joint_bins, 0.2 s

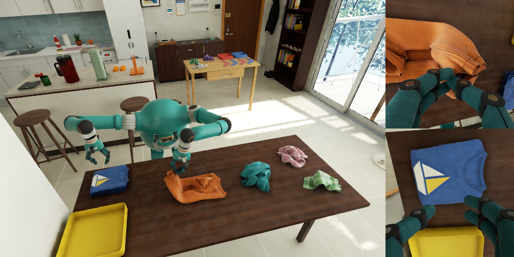R joints 150 107 -90 113 115 -107 -50, 407 -373 201, -1 0 -100, 0 100 0, 39, tips 0 -29 145, 12 28 147, -12 28 147. L joints 127 53 -65 84 -72 91 -26, 556 36 173, 0 -29 -96, 1 -96 29, 0, tips 0 5 145, 12 -3 147, -12 -6 147. Torso joints 312. Base. Camera 1292 6 959, -81 14 -58, 20 98 -5

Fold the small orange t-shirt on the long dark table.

128 128 128 128 128 128 128 80 128 128 128 128 128 128 128 128 128 131 131 123 129 131 126 127 0 128 128 128 128 128 128 128 128 128 127 128 128 128
